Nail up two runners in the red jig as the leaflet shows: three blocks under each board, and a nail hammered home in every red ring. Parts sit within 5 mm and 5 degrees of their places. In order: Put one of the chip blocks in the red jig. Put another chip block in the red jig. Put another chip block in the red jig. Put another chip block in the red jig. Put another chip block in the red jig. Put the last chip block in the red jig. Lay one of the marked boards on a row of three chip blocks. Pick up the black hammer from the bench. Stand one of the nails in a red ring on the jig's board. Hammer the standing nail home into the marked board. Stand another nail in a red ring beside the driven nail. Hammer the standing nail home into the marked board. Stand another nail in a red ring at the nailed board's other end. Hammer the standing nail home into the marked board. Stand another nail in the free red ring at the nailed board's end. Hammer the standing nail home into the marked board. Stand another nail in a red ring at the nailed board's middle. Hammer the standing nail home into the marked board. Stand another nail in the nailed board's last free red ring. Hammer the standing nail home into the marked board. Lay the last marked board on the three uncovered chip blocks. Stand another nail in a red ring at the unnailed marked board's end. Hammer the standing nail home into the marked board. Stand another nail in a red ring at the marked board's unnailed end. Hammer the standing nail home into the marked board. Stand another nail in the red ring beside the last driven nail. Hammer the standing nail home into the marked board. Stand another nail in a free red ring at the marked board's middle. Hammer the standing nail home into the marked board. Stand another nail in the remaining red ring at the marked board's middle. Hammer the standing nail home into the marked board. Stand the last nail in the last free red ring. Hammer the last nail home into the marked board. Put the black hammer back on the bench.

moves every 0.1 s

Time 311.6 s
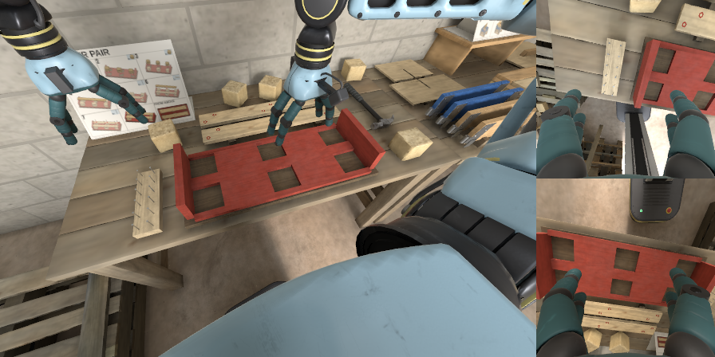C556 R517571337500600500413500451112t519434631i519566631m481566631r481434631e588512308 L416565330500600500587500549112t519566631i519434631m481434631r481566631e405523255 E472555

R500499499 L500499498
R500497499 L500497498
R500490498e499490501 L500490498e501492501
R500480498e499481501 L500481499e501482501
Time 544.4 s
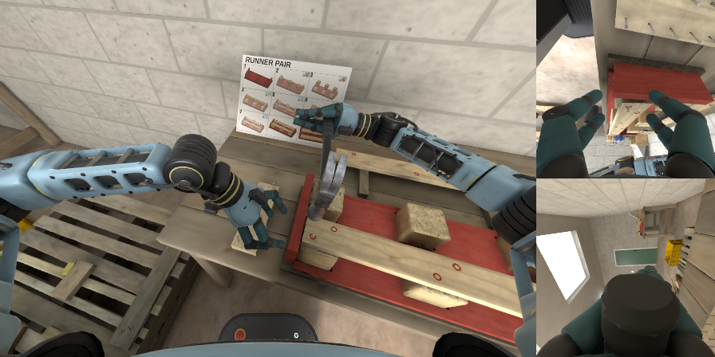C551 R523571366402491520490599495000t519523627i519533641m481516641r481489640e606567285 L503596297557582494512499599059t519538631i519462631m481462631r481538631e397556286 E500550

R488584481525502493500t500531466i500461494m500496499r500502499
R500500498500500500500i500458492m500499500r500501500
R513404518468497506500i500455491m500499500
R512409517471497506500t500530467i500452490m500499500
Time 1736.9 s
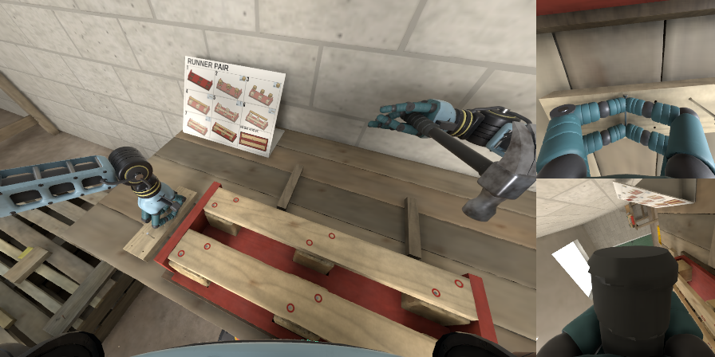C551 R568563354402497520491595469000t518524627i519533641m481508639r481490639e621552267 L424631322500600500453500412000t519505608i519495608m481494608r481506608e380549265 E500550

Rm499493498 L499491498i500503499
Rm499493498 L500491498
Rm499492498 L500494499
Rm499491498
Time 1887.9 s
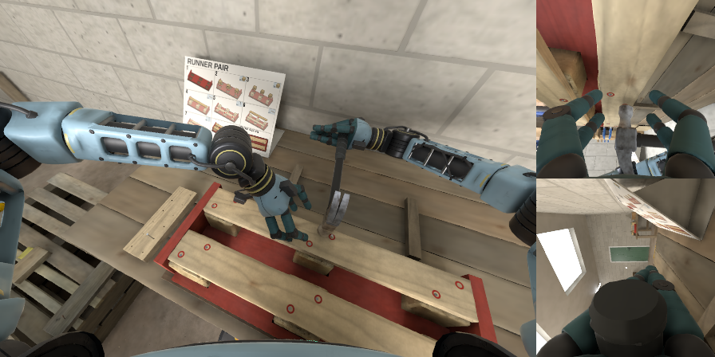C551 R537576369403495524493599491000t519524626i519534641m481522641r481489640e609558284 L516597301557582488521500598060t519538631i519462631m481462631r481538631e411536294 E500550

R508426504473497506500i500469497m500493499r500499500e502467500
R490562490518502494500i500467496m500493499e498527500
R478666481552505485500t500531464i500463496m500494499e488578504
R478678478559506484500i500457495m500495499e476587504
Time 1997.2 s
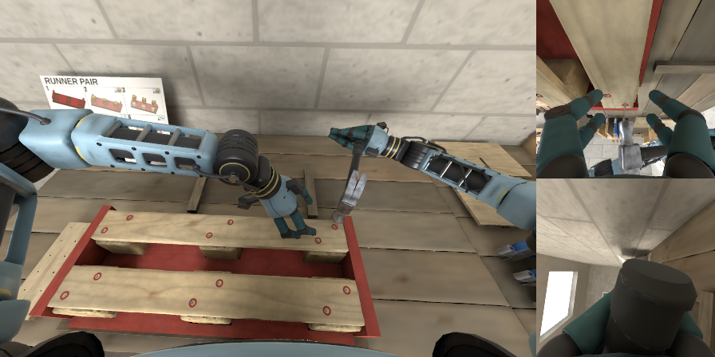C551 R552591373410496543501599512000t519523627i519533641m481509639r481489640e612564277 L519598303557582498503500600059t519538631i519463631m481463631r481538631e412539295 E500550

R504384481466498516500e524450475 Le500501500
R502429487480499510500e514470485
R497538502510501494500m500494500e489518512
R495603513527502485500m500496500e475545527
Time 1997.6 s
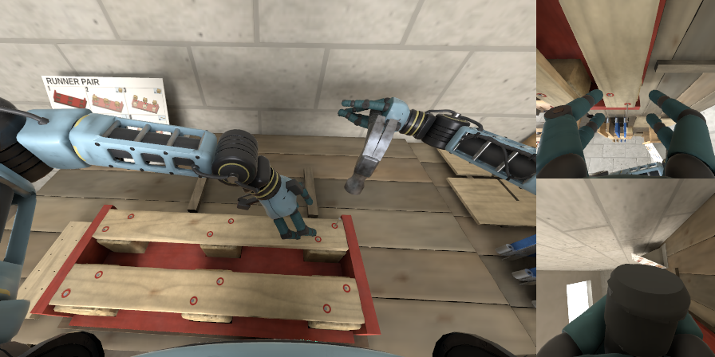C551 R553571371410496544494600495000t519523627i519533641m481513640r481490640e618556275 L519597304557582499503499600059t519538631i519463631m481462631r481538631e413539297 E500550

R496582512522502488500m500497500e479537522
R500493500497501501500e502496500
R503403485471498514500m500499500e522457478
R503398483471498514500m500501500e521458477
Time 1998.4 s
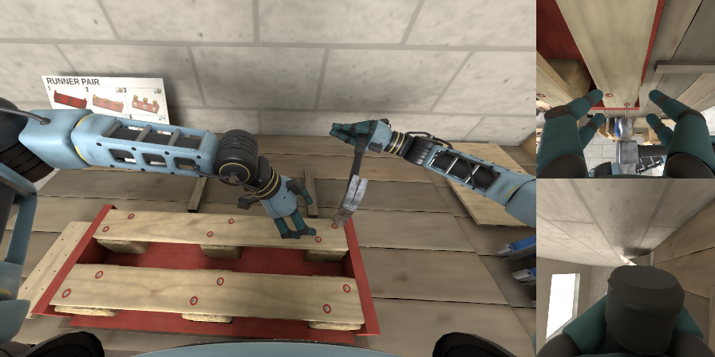C551 R552589373410496543501599510000t519524626i519534641m481512640r481490640e613564278 L519597304557582499503500600059t519538631i519463631m481462631r481538631e413539296 E500550

R502437491481499509500i500447487m500497499e515471487
R504384481466497517500i500445486m500499500e524450476
R502448490485499507500i500442484m500498500e509479492
R496556505514502491500i500441483m500490499e484527519
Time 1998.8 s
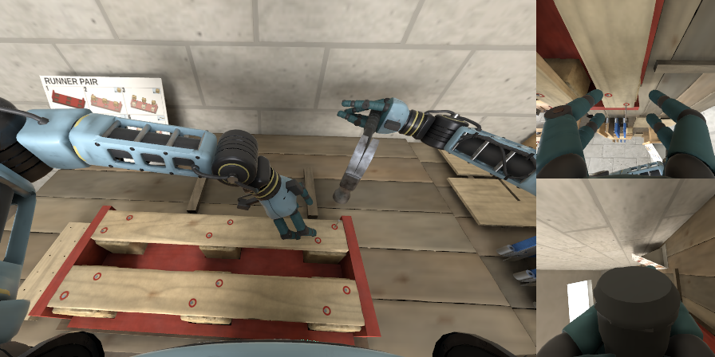C551 R553567370410496543490599490000t519524626i519534641m481516641r481490640e618554273 L519597303557582499503499600059t519538631i519463631m481462631r481538631e413539296 E500550

R494604513527502485500e474547527
R496572510519502490500i500441482m500497499e481534519
R501502498496501499500m500497499e503497497
R505454486477500504500i500440482m500501500
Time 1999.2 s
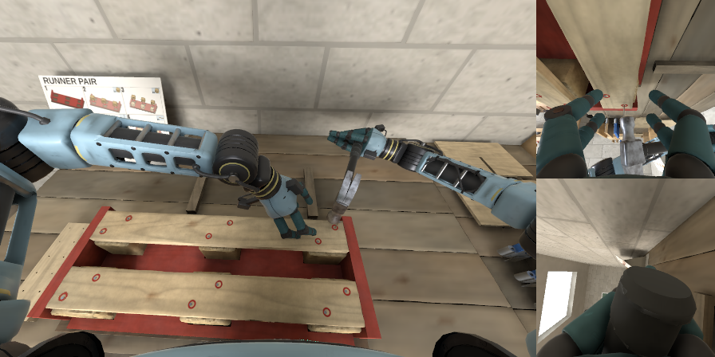C551 R552593373410496543502599512000t519524626i519534641m481509640r481489640e612564277 L519598303557582498503500600059t519538631i519463631m481462631r481538631e412539295 E500550

R506447484475500505500
R504465490482500504500
Rm500492499
Rm500492499
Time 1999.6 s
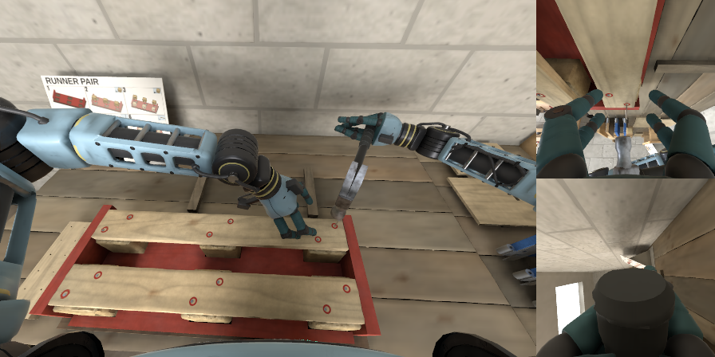C551 R554579370410503544498599490000t519523627i519533641m481517641r481490640e617557274 L519597304557582499503500600059t519538631i519463631m481462631r481538631e413539296 E500550

Rm500490498
R499494498496499502500m500491499
R499462495491499508500m500490498e503488497
R499429494486499514500m500490498e505480495
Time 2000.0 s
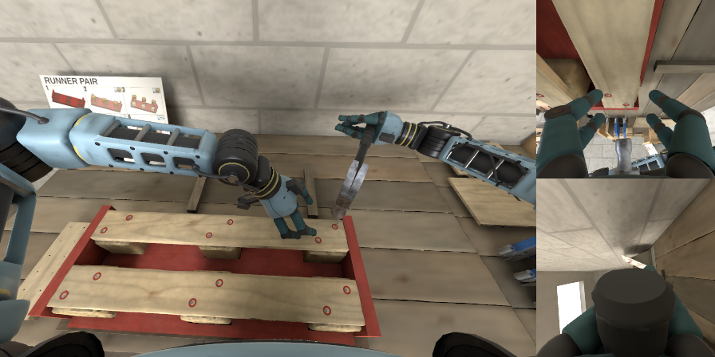C551 R554576370410501543496599490000t519523627i519533641m481518641r481490640e617556273 L519597303557582498503500600059t519538631i519463631m481462631r481538631e412539295 E500550

R496475501501500507500e498497504
R492565512524501491500m500486497e479534525
R492611516532503484500m500490498e470552532
R495583511522503488500m500491498e476540524
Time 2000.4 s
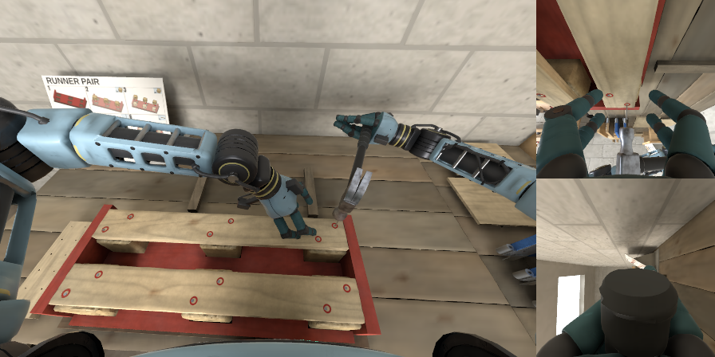C551 R553579373410495542496600502000t519524627i519533641m481508639r481490640e613562279 L519597304557582499503499600059t519538631i519463631m481462631r481538631e413539297 E500550

R500494498496501501500e502496500
R504404484471498514500m500502501e524457478
R504400482471497514500m500507502e523457478
R499494496498500500500e500499501
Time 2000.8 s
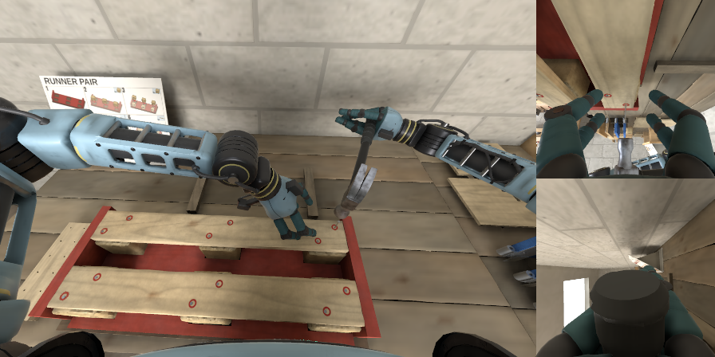C551 R554570371410494543490599493000t519523627i519532641m481513640r481489640e617556273 L519597303557582498503500600059t519538631i519463631m481462631r481538631e412539295 E500550

R494586510522502487500i500453489e475539527
R494597514526503486500i500451488m500499500e472544529
R497535505509502495500i500448487m500498500e490516511
R502433490480499509500i500445485m500499500e518469485
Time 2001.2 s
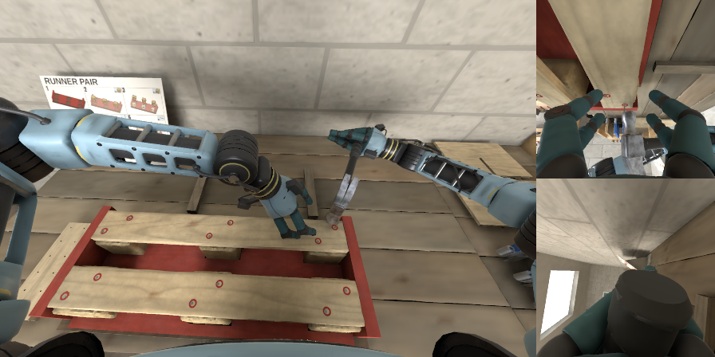C551 R552593374410494543500599513000t519524626i519534641m481510640r481490640e611566279 L519598303557582498503500600059t519538631i519463631m481462631r481538631e413539295 E500550

R505387480466497516500i500443484m500497499e527452475
R501457490487499506500i500442483m500497499e509482494
R496563506516502490500i500442482m500491498e480529522
R494602515527503485500i500441482m500495499e471546530
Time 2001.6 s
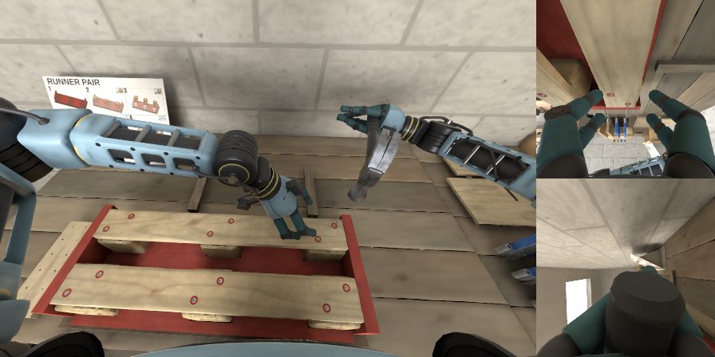C551 R554572372410494543491599494000t519523627i519533641m481512640r481490640e615559278 L519597304557582499503499600059t519538631i519463631m481462631r481538631e413539297 E500550

R496561510516502491500m500499500e482529518
R500461494488500505500e512482491
R504383480466497516500t499532464e529448473
R503428485481499509500e517469485
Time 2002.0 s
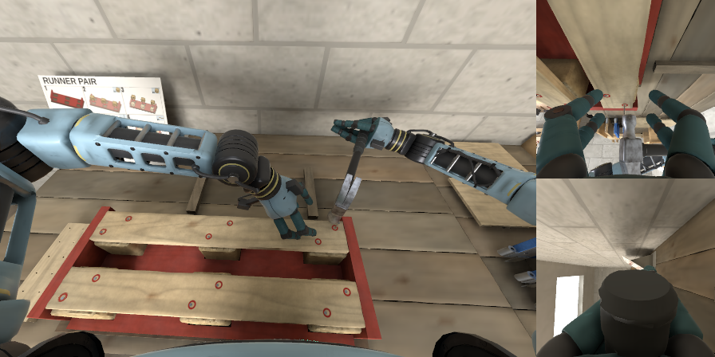C551 R553578372410495543494600498000t518523627i519532641m481516640r481489640e615558275 L519597303557582498503500600059t519538631i519463631m481462631r481538631e412539295 E500550

R497537502512501494500m500497500e486521516
R494601513526503485500m500496499e471547531
R495578512m500497499e476538523
R500482499494501503500t500533463m500498500e506492496
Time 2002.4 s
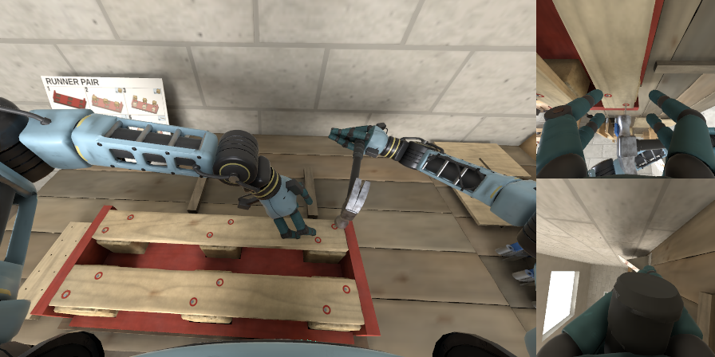C551 R553593374410495543500599513000t518523627i519532641m481511640r481489640e610566280 L519598304557582498503500600059t519538631i519463631m481462631r481538631e413539295 E500550

R504391483468498515500m500499500e527452475 Le501502500
R503412483476498512500e522462481
R498515499505501497500i500459492e493510509
R495596512525502486500t501533463i500460492m500491498e471545530
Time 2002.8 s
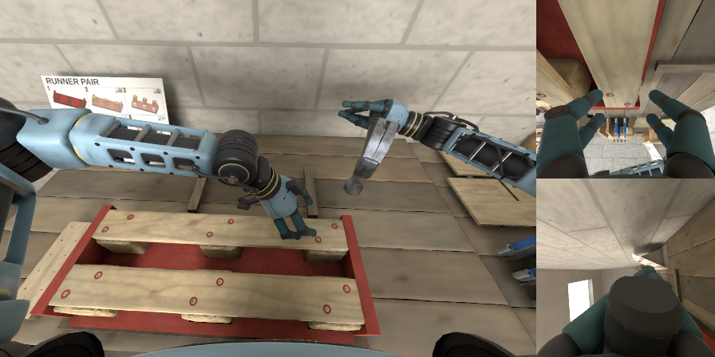C551 R554572372410495543492600495000t518523627i519533641m481513640r481490640e617556276 L519597304557582499503499600059t519538631i519463631m481462631r481538631e413539297 E500550

R495589514523502487500i500456491m500496499e473542527
R499504502500501500500i500452490m500499500e499502502
R503406486473499513500i500448489e525457478
R503398482472499514500t500531464i500446487e526455475
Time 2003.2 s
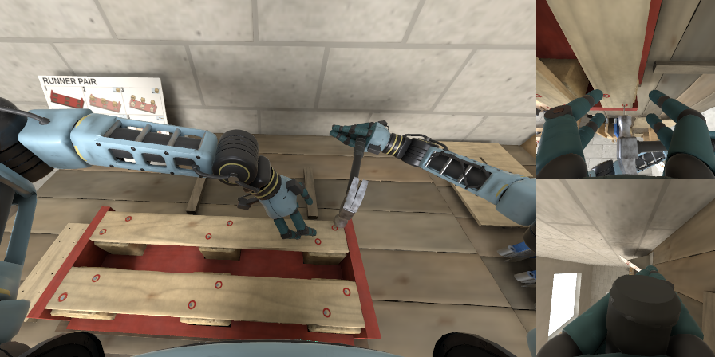C551 R553583373410495542495600502000t519524626i519535641m481513640r481490640e613561277 L519598303557582498503500600059t519538631i519463631m481462631r481538631e412539294 E500550

R499494495500501500500i500444485e500499502
R495585510522503487500i500443484e474541527
R495595515525503486500i500442483m500495499e471545528
R498526505506501496500i500441482m500499500e492513509
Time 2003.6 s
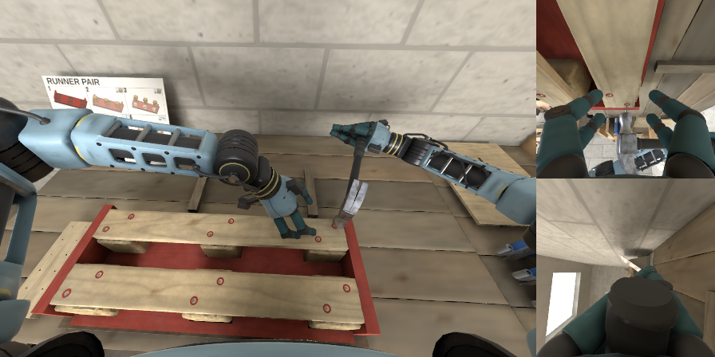C551 R553591375410495543500599512000t519524627i519533641m481511640r481490640e610565281 L519598304557582499503500600059t519538631i519463631m481462631r481538631e413539296 E500550

R502425489477499511500e521465483
R504390480468498515500e528453475
R501470491493500504500m500499500e506488497
R496572507519502489500i500449487m500492499e477535524
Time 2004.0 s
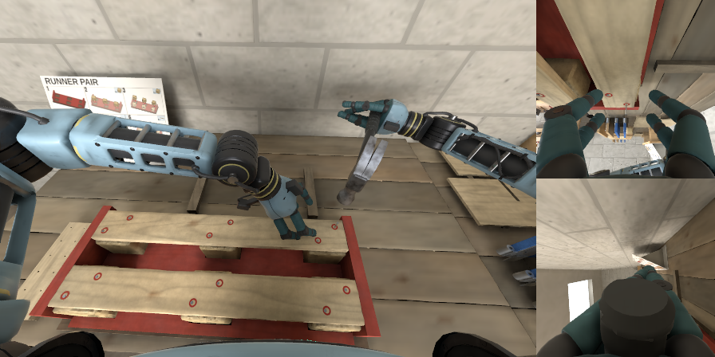C551 R554569372410494543490599493000t519523627i519532641m481515641r481490640e617556275 L519597304557582499503499600059t519538631i519463631m481462631r481538631e413539297 E500550

R495600515526502486500i500447486e470547529
R497547508511501493500i500445484m500497499e486523514
R501443492483499508500i500442483m500497499e516473488
R503384481467498516500i500442482e529448473
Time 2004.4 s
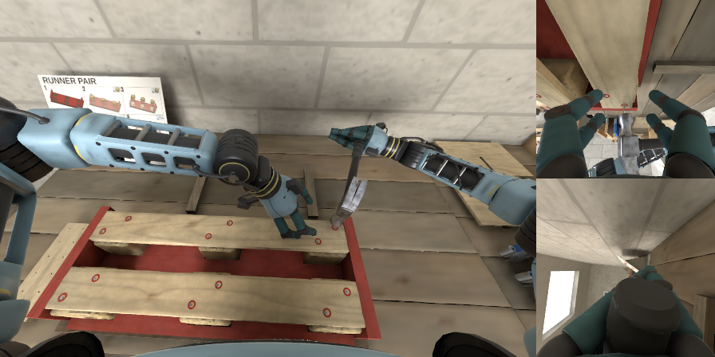C551 R553588374409495542498600507000t519523627i519533641m481511640r481490640e611563278 L519597303557582498503500600059t519538631i519463631m481462631r481538631e412539294 E500550

R501449489487500506500i500441482e512478490
R496557505516502491500i500455490m500491499e481529519
R494603514526503485500i500452489e469548531
R497564510516502491500i500450487m500498500e480531519
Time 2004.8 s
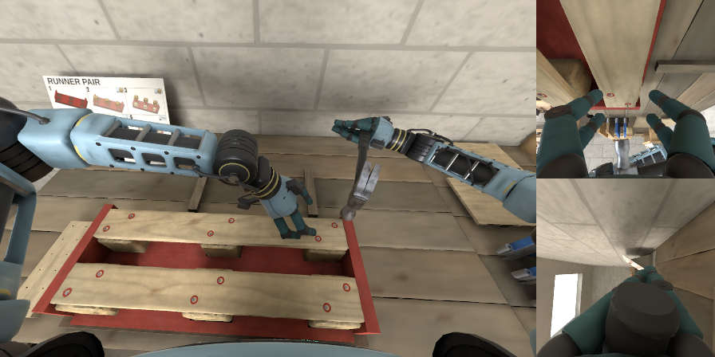C551 R553589375410495542499599510000t519524626i519534641m481510640r481490640e611564281 L519597304557582499503499600059t519538631i519463631m481462631r481538631e413539297 E500550

R501462496488500506500i500446486e511482492
R504384482467498516500i500444485m500501500e530448473
R502428487481500509500i500442483m500502500e519469484
R497538503512502494500i500442482m500495499e486521514
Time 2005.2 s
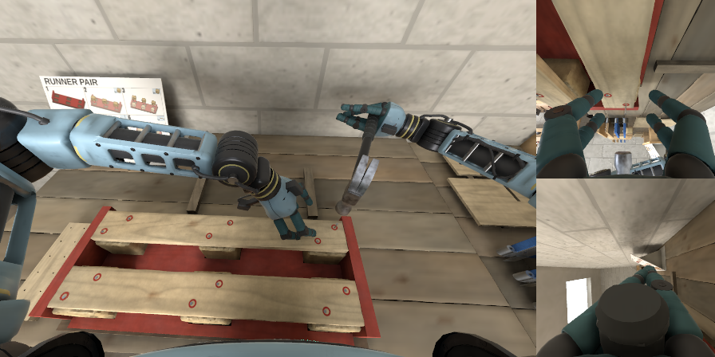C551 R554569372410494543490599493000t519523627i519533641m481517641r481490640e617555275 L519597303557582499503500600059t519538631i519463631m481462631r481538631e412539296 E500550

R495601513526503485500m500495499e470548530
R496579512m500496499e475538523
R500512498498501498500m500498500e501502499
R503461485477500504500e520472484
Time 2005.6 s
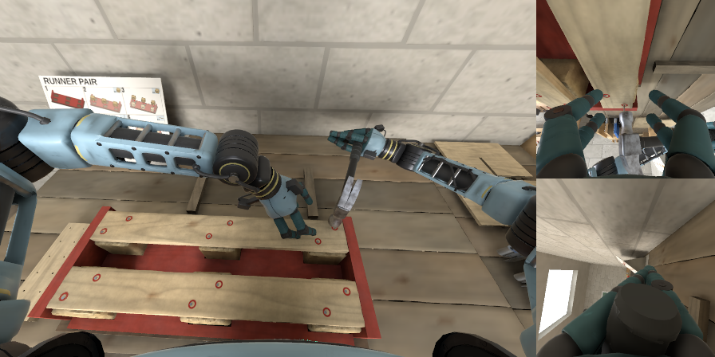C551 R553594375410496543501599512000t519523627i519533641m481511640r481489640e609566280 L519598303557582498503500600059t519538631i519463631m481462631r481538631e412539294 E500550

R504450481474500505500m500499500e522468482
R503467487482500504500e512480490
Rm500495499e503492498
Rm500495499
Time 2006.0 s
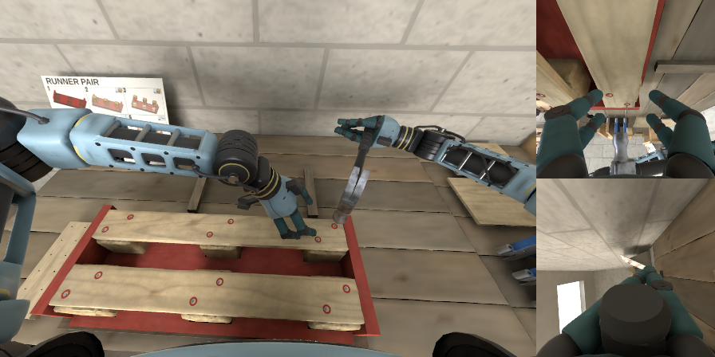C551 R555582372410501543497600491000t519523627i519532641m481517640r481490640e616557276 L519597304557582499503500600059t519538631i519463631m481462631r481538631e413539296 E500550

Rm500491499
Rm500489498
R498495497m500488498
R499465496491500507500m500490498
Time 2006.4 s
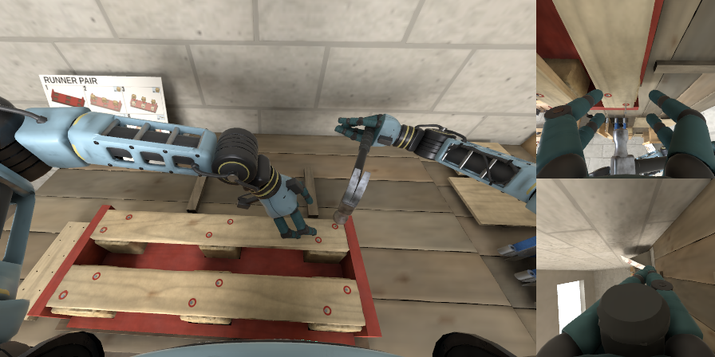C551 R555581371410500543497600492000t519523627i519532641m481515640r481490640e616557275 L519596303557582499503500600059t519538631i519463631m481462631r481538631e412539295 E500550

R499425495487499514500m500492499e507479492
R497465501500500508500m500488498e499496504
R494559511524501493500e476534527
R493611515532503485500m500489498e465554535
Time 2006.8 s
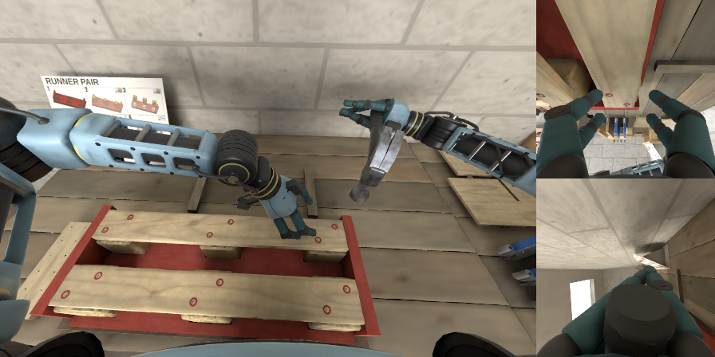C551 R554573373410493542491600497000t519523627i519533641m481508639r481490640e616557277 L519597304557582499503499600059t519538631i519463631m481462631r481538631e413539297 E500550

R495586511523503488500m500493498e472543526
R499493499496501501500e503496499
R503399484469499514500m500502500e530453475
R503405483473499513500m500506501e527457477
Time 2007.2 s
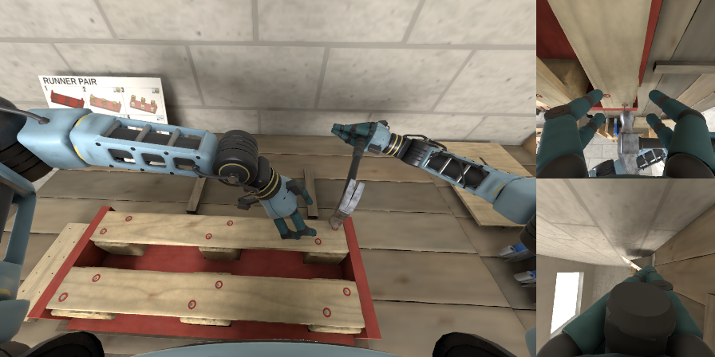C551 R554582374410492542493600504000t519523627i519532641m481508639r481489640e613561277 L519598303557582498503500600059t519538631i519463631m481462631r481538631e412539295 E500550

R499506497503501498500m500503501e496505506
R495591511524503486500i500453489e470544530
R495592514524502487500i500451488m500499500e469545528
R498516503503501498500i500448486e495508506
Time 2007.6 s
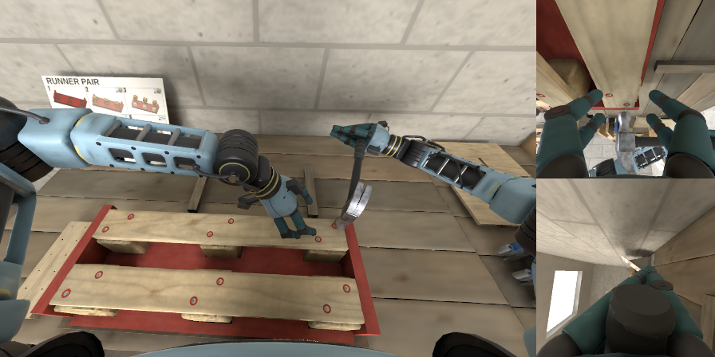C551 R554592376410492542498599515000t519524627i519533641m481511640r481490640e609566282 L519597304557582498503500600059t519538631i519463631m481462631r481538631e413539296 E500550

R503416487475499512500i500445485e526460479
R504393481470499514500i500443484e531451472
R500478493495501502500i500442483m500499500e505492498
R495577508520502488500i500458492m500494499e473539527
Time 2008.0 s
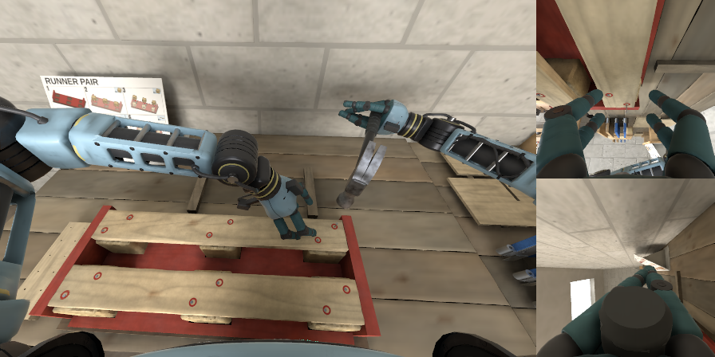C551 R555570373410492543489599495000t519523627i519533641m481514640r481490640e616556276 L519597304557582499503499600059t519538631i519463631m481462631r481538631e413539297 E500550

R495600515526502486500i500455490m500495499e466548531
R497545507511501494500i500452489m500498499e485522513
R501443491483499508500i500448488e519472485
R504384480466498516500i500446487e534447469
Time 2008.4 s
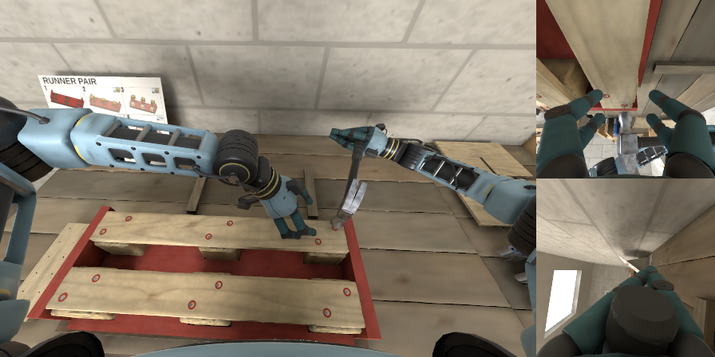C551 R554588374410492542496599509000t519524626i519534641m481510639r481490640e610563279 L519597303557582498503500600059t519538631i519463631m481462631r481538631e412539294 E500550

R501445488486500506500i500443485m500499500e515476488
R496554505515502492500t499532463i500443484m500495500e480528520
R495603514527503485500i500442483m500495500e465549533
R496570511m500498500e475535522
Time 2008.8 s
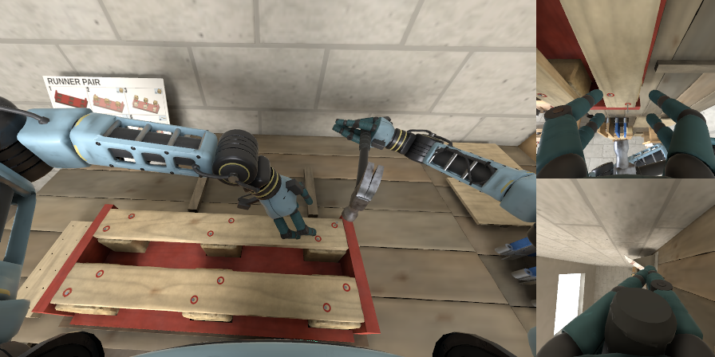C551 R554589376410492542497599512000t518524627i519533641m481512640r481490640e610564282 L519597304557582499503499600059t519538631i519463631m481462631r481538631e413539297 E500550

R500471497491500504500t500532463i500441482e510486493
R503387482467498516500m500501500e534449471
R503417485477499511500e524464480
R498523500508502496500i500451488m500496499e490514511
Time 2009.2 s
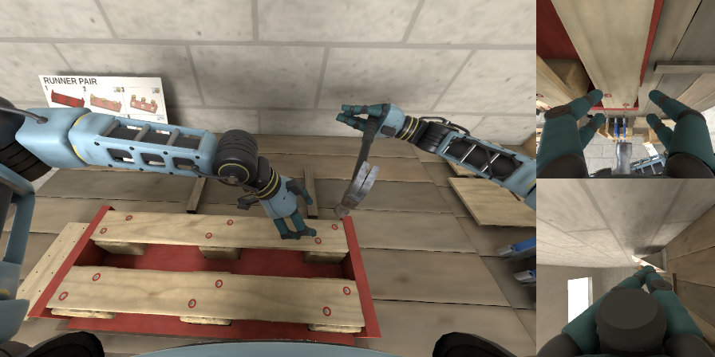C551 R555569373410491543488599495000t518523627i519532641m481518641r481490640e616555275 L519597303557582499503500600059t519538631i519463631m481462631r481538631e412539296 E500550

R495598512526503485500i500460492m500493499e467547532
R495588513523503487500i500457491m500495499e470543527
R499505502500501499500i500453490m500497499e499503503
R502411487474499512500i500449489e528458478
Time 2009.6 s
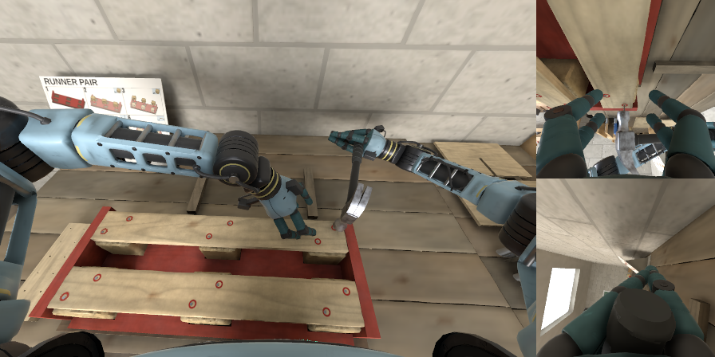C551 R554594376410492542498599514000t518525626i519535641m481511640r481489640e608567281 L519598303557582498503500600059t519538631i519463631m481462631r481538631e412539294 E500550

R503392481470498515500i500447487e531452474
R499480493496501502500i500445486e504493499
R495579509521503488500i500448487m500490499e472539527
R495600515526503486500i500445486m500493499e466548532
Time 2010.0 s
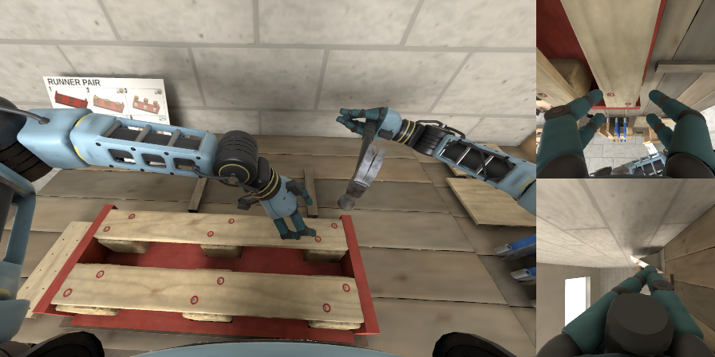C551 R555581375410492543494600505000t518524626i519534641m481511640r481490640e613561281 L519598304557582499503499600059t519538631i519463631m481462631r481538631e413539297 E500550

R498556507512502492500t501532464i500443484m500499500e482527516
R502491494487500500500e510488493
R505457485472500504500e523466484
R505458487475500504500i500442483
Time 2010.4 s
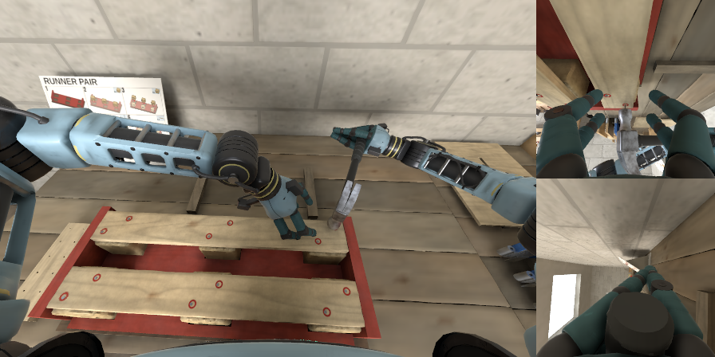C551 R555589374410497543497600501000t519524627i519533641m481511640r481489640e612562279 L519597303557582498503500600059t519538631i519463631m481462631r481538631e413539295 E500550

Rt500532464m500499500
Ri500441482m500496499
Rm500495499
R498498499496500501500
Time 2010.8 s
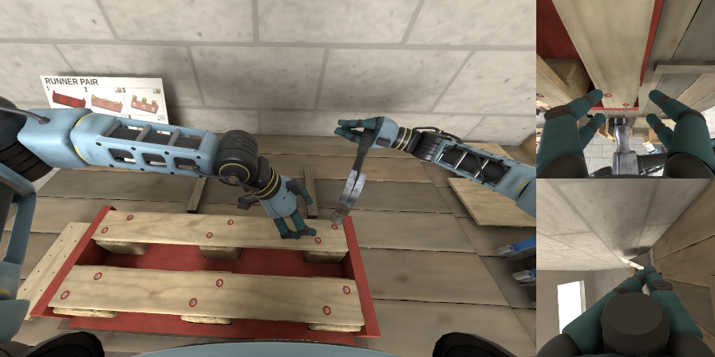C551 R556584374410500543496600492000t519523627i519533641m481518641r481490640e614558277 L519598303557582498503500600059t519538631i519463631m481462631r481538631e413539295 E500550

hold
Rm500491499
R499494499m500490499
R499479502495499505500
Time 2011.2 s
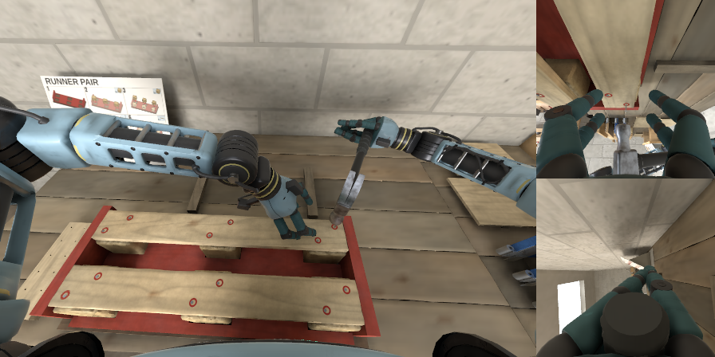C551 R556584373410500543496600493000t519523627i519533641m481518641r481490640e614558277 L519597303557582499503500600059t519538631i519463631m481462631r481538631e413539296 E500550

R502451505491499510500m500488498
R510394508473498519500
R515373507462497521500m500485497e501453500
R504455500484499507500m500484497e501484501
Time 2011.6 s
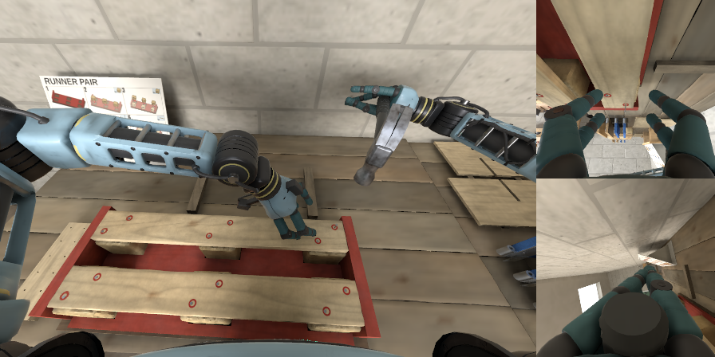C551 R559555376410493542481595474000t519523627i519533641m481516640r481490640e615549276 L519598303557582498503500600059t519538631i519463631m481462631r481538631e412539295 E500550

R487577492518502489500m500485497e494530508
R475670489546505475500m500489497e482572517
R476670489549505475500m500502500e472576518
R491557494515503491500m500506501e493525504
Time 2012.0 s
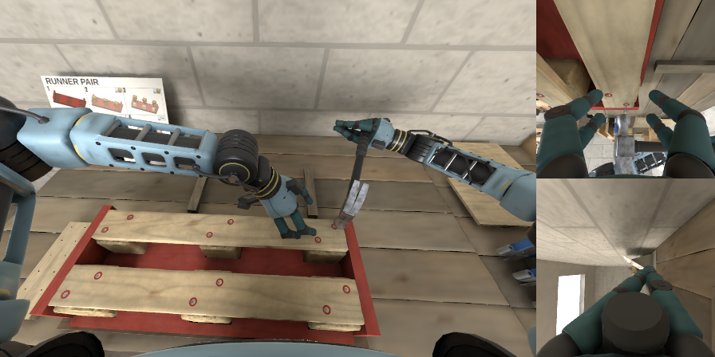C551 R554592374409493542498599511000t519523627i519533641m481505638r481489640e610565281 L519597304557582499503500600059t519538631i519463631m481462631r481538631e412539295 E500550

R508424501474499511500e515464490
R521332505450496523500m500504501e523426485 Le499501500
R523333504449496524500e511433491
R506444498479499509500m500489499e504476497
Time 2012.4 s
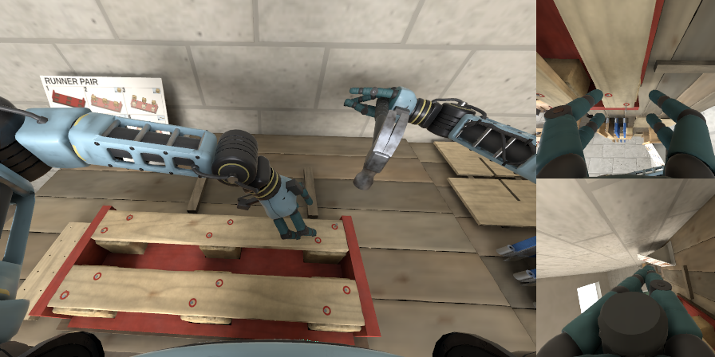C551 R557563376409493542484597481000t519522627i519531641m481518640r481489640e615549277 L519597303557582499503500600059t519538631i519463631m481462631r481538631e412538295 E500550

R488576493519502489500e495531507
R475670491548505475500m500495499e482572516
R476668489550505474500m500499500e473577519
R491554493516503491500m500499500e493525505
